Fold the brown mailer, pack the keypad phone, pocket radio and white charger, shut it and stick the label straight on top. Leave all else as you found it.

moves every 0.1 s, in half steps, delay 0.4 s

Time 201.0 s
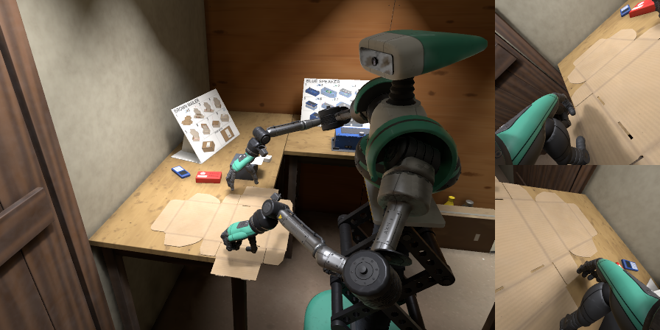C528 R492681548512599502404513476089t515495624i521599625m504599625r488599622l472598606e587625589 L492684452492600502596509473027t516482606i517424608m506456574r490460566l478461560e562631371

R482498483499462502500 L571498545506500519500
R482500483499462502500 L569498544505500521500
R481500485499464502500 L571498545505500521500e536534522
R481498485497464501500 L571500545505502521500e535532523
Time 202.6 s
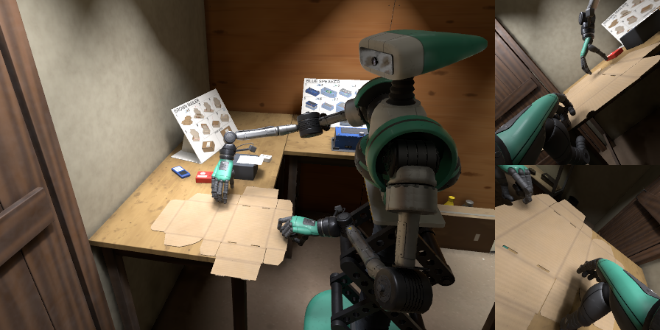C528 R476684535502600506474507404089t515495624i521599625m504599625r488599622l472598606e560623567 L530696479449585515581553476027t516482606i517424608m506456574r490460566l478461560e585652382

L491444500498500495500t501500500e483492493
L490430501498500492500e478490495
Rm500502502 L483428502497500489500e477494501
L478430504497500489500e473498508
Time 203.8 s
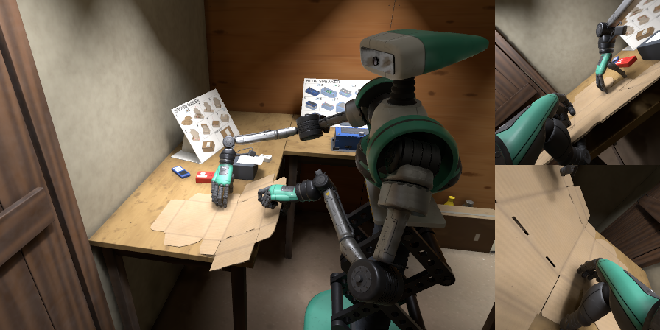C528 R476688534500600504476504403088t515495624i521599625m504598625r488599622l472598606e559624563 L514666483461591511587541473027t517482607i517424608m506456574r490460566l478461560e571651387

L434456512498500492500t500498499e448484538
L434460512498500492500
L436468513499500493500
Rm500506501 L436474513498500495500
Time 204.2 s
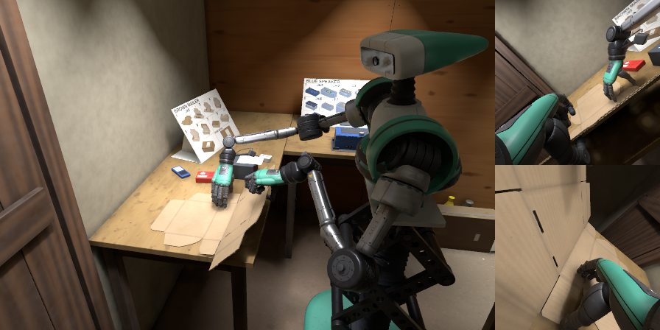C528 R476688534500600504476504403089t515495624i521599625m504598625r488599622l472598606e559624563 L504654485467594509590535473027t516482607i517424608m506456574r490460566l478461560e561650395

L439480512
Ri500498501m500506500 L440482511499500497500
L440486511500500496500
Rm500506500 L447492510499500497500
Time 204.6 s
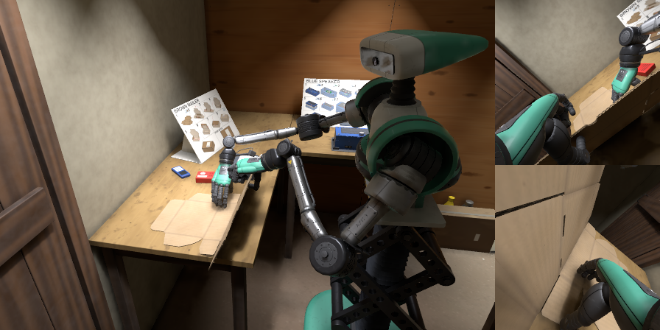C528 R476688534500600504476504403089t515495624i521599625m504598625r488599622l472598606e559625563 L491646488473596508592529473027t516482606i517424608m506456574r490460566l478461560e551647404

L487498502
Rm500506501 L532504492501500503500
L554514488503500504500e525516470
Ri500500499m499506501 L557518487503500504500
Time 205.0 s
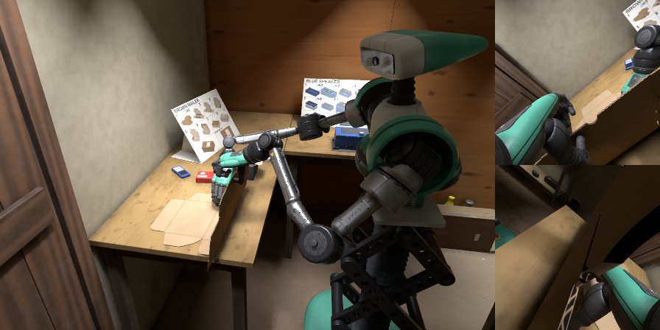C528 R476688535500600504476504403089t515495624i521600625m504598625r488599622l472598606e559625563 L480643490475597507592526472027t516482606i517424608m506456574r490460566l478461560e544643410

L559520488500500504500
L559524488500500504500
Ri500501500 L559532488502500505500
L561540488502500505500
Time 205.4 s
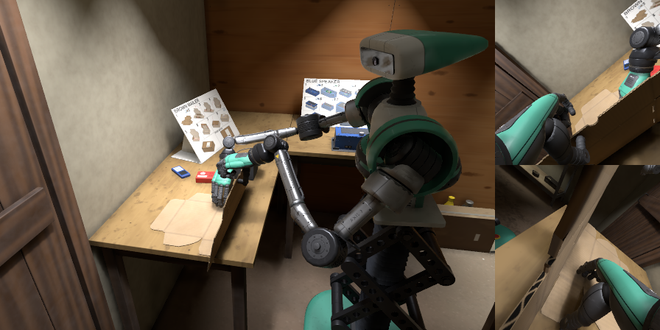C528 R476688535500600504476504403089t515495624i521598626m504599625r488599622l472598606e559625563 L483643489474596508592527472026t516481606i517424608m506456574r490460566l478461560e546644408

L561546488503500506500t499500500
L559548487503500506500e548510458
L554552488502500508500e545504458
L546558491502500508500t500501500
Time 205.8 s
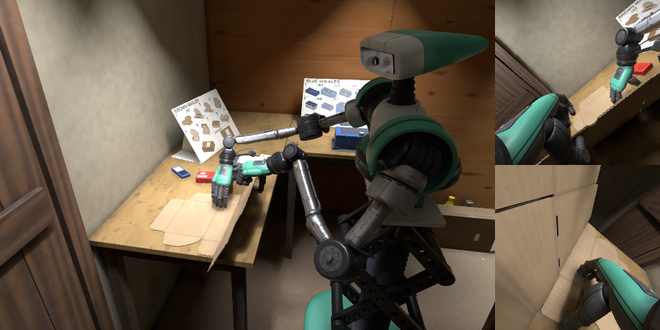C528 R476688535500600504476504403089t515495624i521598625m504599625r488599622l472598606e559625563 L498649486469595509591532473026t516481606i517424608m506456574r490460566l478461560e554648401

L543562491502500508500
L543562491502500508500t501500500
L533564493502500508500
L525566495502500508500
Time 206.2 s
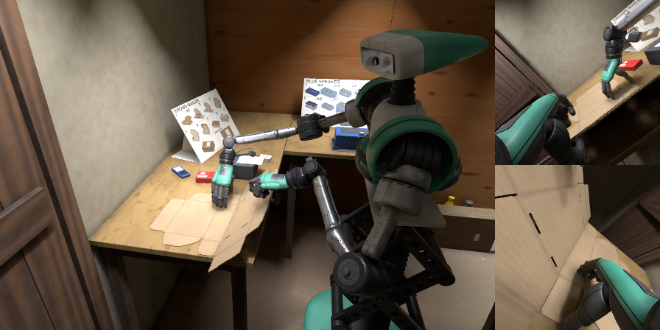C528 R476688535500600504476504403089t515495624i521599625m504599625r488599622l472598606e559625563 L510660484463592511588539473026t515481606i517424608m506456574r490460566l478461560e564650392

Rm500505501 L521566495502500508500e526498485
L521568495502500508500e522498489
L514576496502500508500
L510580499502500508500
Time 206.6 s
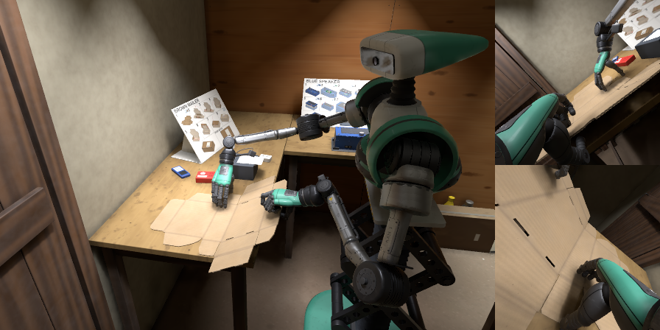C528 R476688535500600504476504403089t515495624i521599625m504599625r488599622l472598606e559625563 L518673482457589513586545474026t516481606i517424608m506456574r490460566l478461560e574651386

L505564498503500506500
L504542500
L500520500
L500506500500500500500
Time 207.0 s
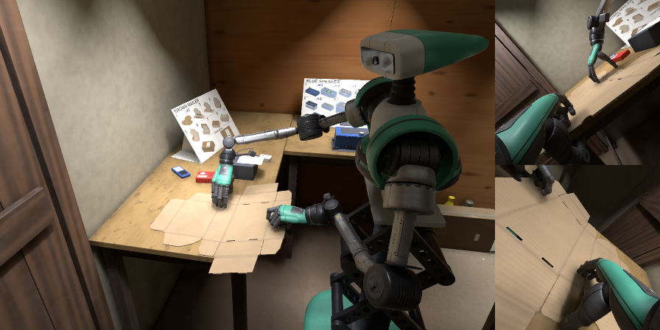C528 R476688535500600505476504403089t515495624i521599625m504599625r488599622l472598606e559624563 L522689481451586514583551475026t516481606i517424608m506456574r490460566l478461560e580651384

hold
hold
hold
hold
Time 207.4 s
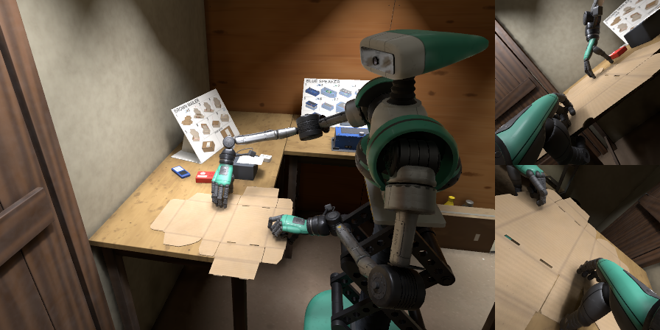C528 R476688535500600504476504403089t515495624i521599625m504599625r488599622l472598606e559624563 L523696481449585515581553476026t516481606i517424608m506456574r490460566l478461560e582653385

L496500500
L494500499
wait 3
R502500501t500505500i500494500m500496500r500495500l500495502 L494502494500502500500
R502484501t500511500i500489500m500489500r500490500l500490503 L491504491
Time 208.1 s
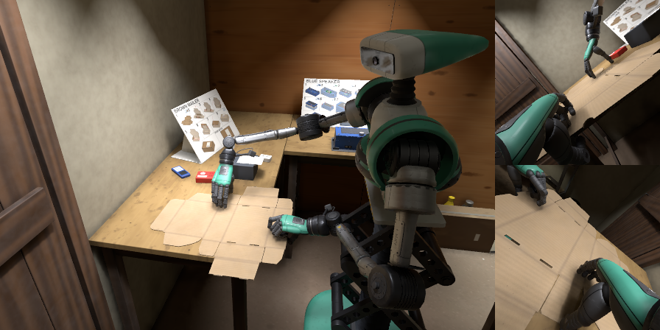C528 R476688535500600504476504403089t515495624i521599625m504599625r488599622l472598606e559624563 L522696481449585515581553476026t516481606i517424608m506456574r490460566l478461560e582652385

R499460497t500511500i500488500m500489500r500489500l500488503 L493504492500502500500
R504444493502500501500t500511500i500489500m500489500r500489500l500495501
R531464467503500506500t500504500i500495500m500495500r500496500l500500499
R559492436503500511500t500504500i500496500m500495500r500495500l499503498e551522553
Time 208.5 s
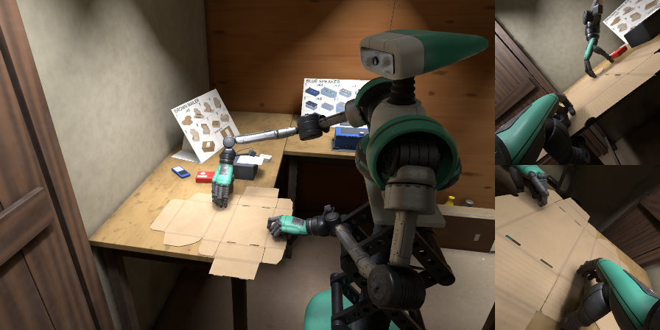C528 R476688535501600505477505403084t515497625i521595625m504598626r488597622l472594607e559624563 L522696480449585515581553475026t516481606i517424608m506456574r490460566l478461560e582652384

R573504419502502513500t500503500m500496500l499503498
R575506415502502513500t500501500m500499500l499502498
R574508413502500513500t500510499i500494499m500497499
R569510419502500513500t500501500i500499500m500499500l499503498
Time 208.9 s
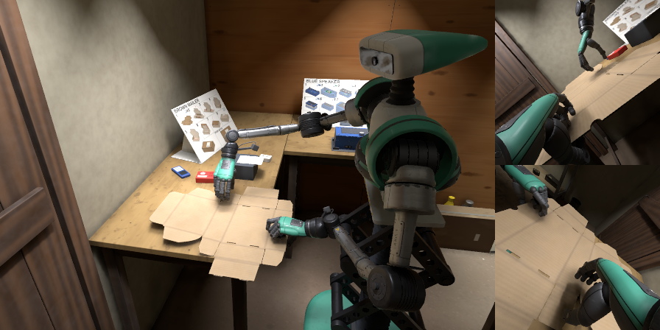C528 R480680530498600508476507403061t515509625i521583625m504586625r488586622l474583611e562624569 L521697479449585516581553475026t516481606i517424608m506456574r490460566l478461560e582651383

R548522444501500510500t500508500i500496500m500497500l499501499
R525534470t500497500i500503500m500500501
R510540490i500502500l500499500
R503538499500500500500m500501500 L499496502
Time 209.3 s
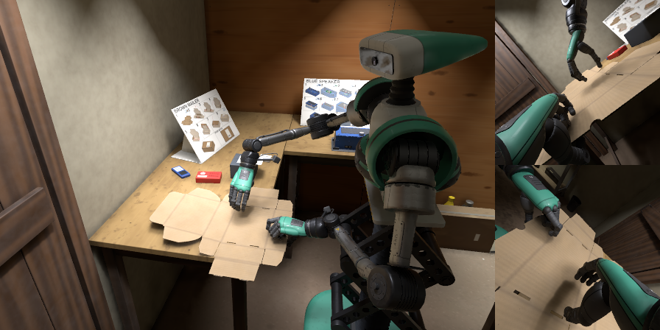C528 R495681512488599510475507404052t515514624i521579625m504582625r488583622l473584609e573629577 L521697479449585516581553475026t516481606i517424608m506456574r490460566l478461560e582651383

R500524500 L500482500499500497500
Rt500499500 L500468500498500495500
Ri500503501 L493460501496500491500e482492495
Ri501504501 L487456502497500489500
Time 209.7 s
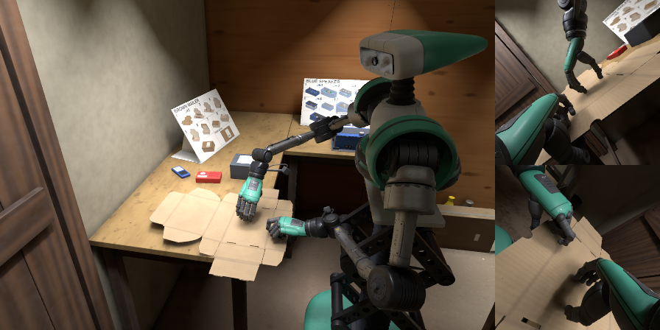C528 R500688506485598511474507404053t515513624i521581625m504582626r488583622l472584609e576633577 L521697479449585516581553475026t516481606i517424608m506456574r490460566l478461560e582651383

Ri501505501 L480456503498500487500
Ri501506501 L474458506496500486500
Ri501507501 L468462508496500486500
L461466509495500488500
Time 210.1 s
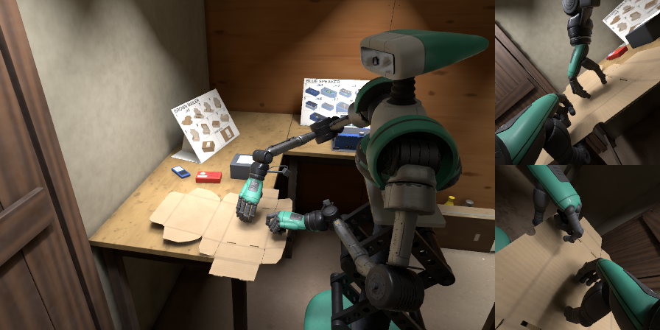C528 R500688506484598510474505404053t515512624i520579625m504582625r488583622l472584609e577633576 L521691479452587514583550474027t517482607i517424608m506456574r490460566l478461560e580651382

Ri501507502 L456472510498500492500t499497498
Ri502507502 L455478512
Ri502507501 L453486511
L451494510t500497498
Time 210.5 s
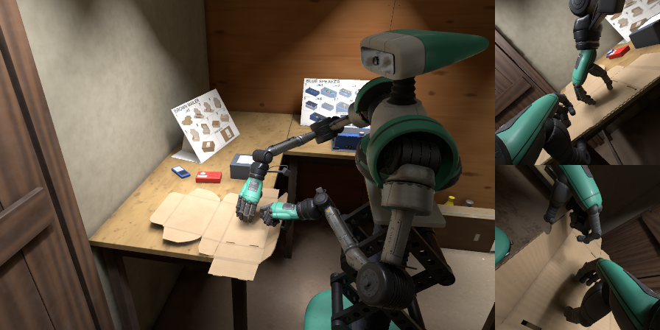C528 R500688506484598509474505404053t515512624i520579625m504582625r488583622l472584609e577633576 L516683480462592512587540473028t517483608i517424608m506456574r490460566l478461560e575650384

Ri503507500 L451504510t500497498e474498515
Ri503507500 L455512508t500497498
L463516505t500498498
Ri503507500 L470518504
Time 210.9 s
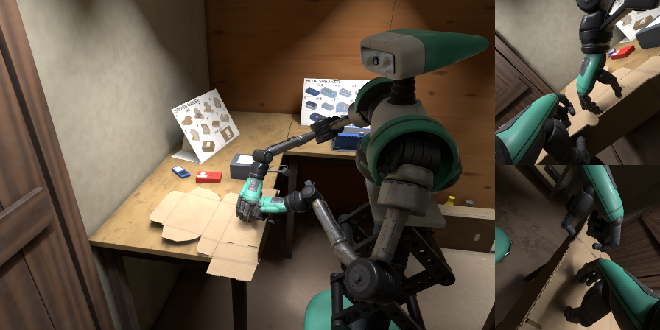C528 R500688506484598509474505404054t515512624i520581626m504582625r488583622l472584609e577633576 L508679483464593511588538472028t516483607i517424608m506456574r490460566l478461560e570650387

Ri503507500 L476514503
L482514504
hold
Lt500501500
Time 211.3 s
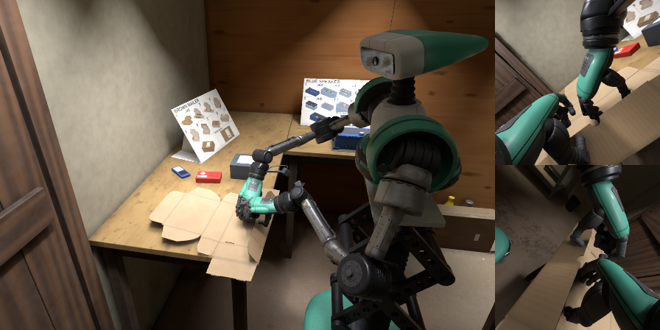C528 R500688506484598509474505404055t515512624i520581626m504582625r488583622l472584609e577633576 L500682484464593512588538472026t517481606i517424608m506456574r490460566l478461560e566650390

Ri504507500 L499500497
L510492494
L520490493t500501500
L529488493
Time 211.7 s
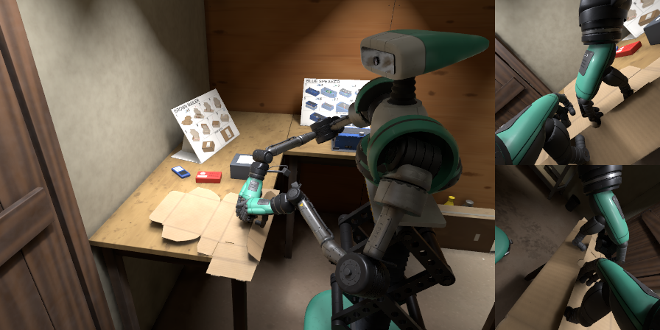C528 R500688506483598510474505404055t515512624i520582625m504582625r488583622l472584609e577633576 L498683485464593512588538472025t516480605i517424608m506456574r490460566l478461560e565650391

Ri503507501 L533492490t500502501
L534496491
L533500493
L531504494e510498490
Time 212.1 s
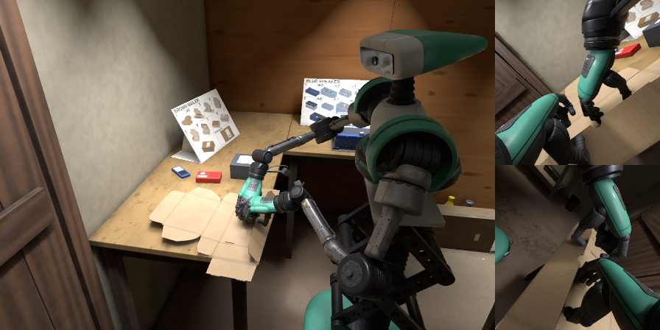C528 R499688506484598509474505404055t515512624i521582625m504582625r488583622l472584609e577633576 L501680484464593512588538472025t517480606i517424608m506456574r490460566l478461560e566650390

L527508492
Ri502507501 L524508493
L525512495500500500500
L523506494501500503500
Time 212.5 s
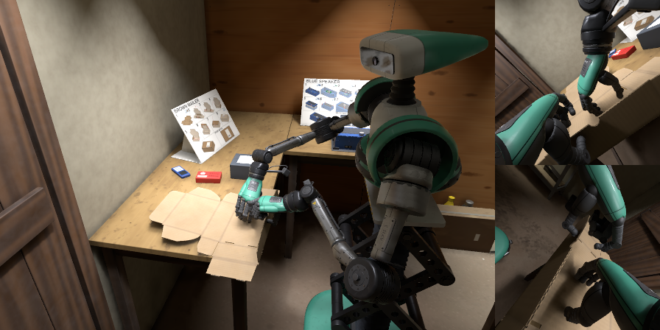C528 R499688506483598509474505404055t515512624i521582625m504582625r488583622l472584609e577633576 L509679483464593511588538472027t517482606i517424608m506456574r490460566l478461560e570650388

L521468486
L514426478
Ri503508500 L494416469497502496500e477472476
R504516500 L469428461496502491500e464462469
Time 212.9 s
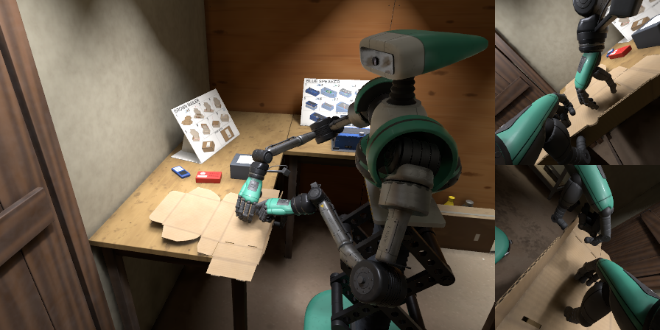C528 R500688506484598509474505404055t515512624i521581626m504582625r488583622l472584609e577633576 L514681481463592512588538472027t517482606i517424608m506456574r490460566l478461560e572650385

R504504500 L441448453494504486500
R504488500 L424464448493508483500
R501464498i502505499 L414470445493508483500
R498442504502502501500i499497499 L413470446493506483500
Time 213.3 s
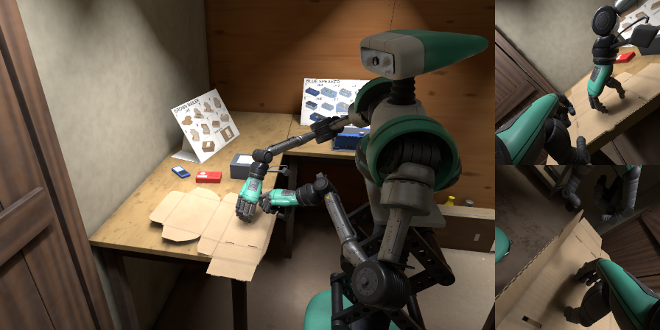C528 R500688506483598509474505404055t515512624i521582626m504582625r488583622l472584609e577633577 L516667476464593511588538471027t517482606i517424608m506456574r490460566l478461560e572647381

R503446520498514499500i498494500 L411470454495504484500
R507458538495528497500i498494500 L407470466495502484500
R507464547495534497500 L402472479496498486500
R506466548495534497500i499498500 L400474492495496488500
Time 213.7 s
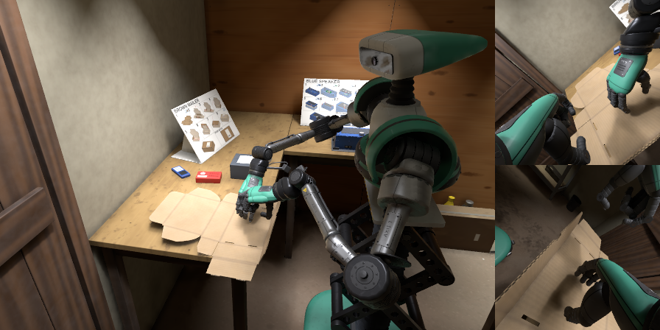C528 R500685506485598511474507404058t515512624i524589626m504582625r488583622l472584609e576632577 L502660466475596509590527466027t517482606i517424608m506456574r490460566l478461560e563636374

R508466548494534499500 L399478498494494490500
R509466546494534499500 L398476500496492491500
R508466545495536497500 L401476499496492491500
R507466547495536497500e528474529 L403478498496492491500
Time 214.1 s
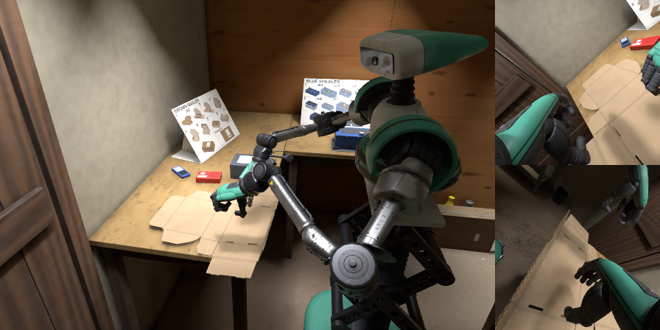C528 R502673514488599510455504411055t515512624i522582625m504582625r488583622l472584609e580629583 L480653458488599505593513465027t517482606i517424608m506456574r490460566l478461560e554630376

R507464547494534499500 L414482499495494493500
R507464547494534499500 L431486502496494495500
R509466546495534497500 L461492502
R509464546495534497500 L488498501500498500500
